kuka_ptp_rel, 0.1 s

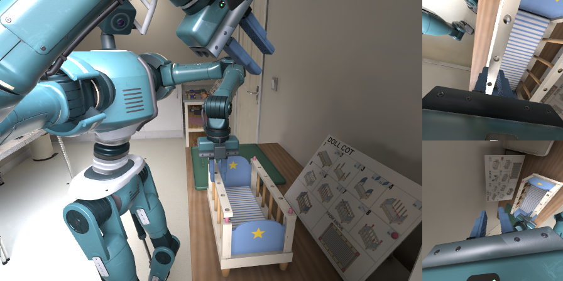R joints 90 67 -48 102 -71 79 85, 479 -264 1342, 52 59 -61, -44 -43 -79, 26. L joints 97 7 -106 101 -86 74 24, 367 -42 1002, 0 0 -100, 93 36 0, 21. Torso joints 481. Base. Camera 504 -654 1352, -23 91 -35, 97 25 0

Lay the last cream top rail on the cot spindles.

L: PTP_REL {A1 -0.48, A2 -0.17, A3 -0.41, A4 -0.19, A5 -0.52, A6 -0.38, A7 0.08}
L: GRIP(0.1)
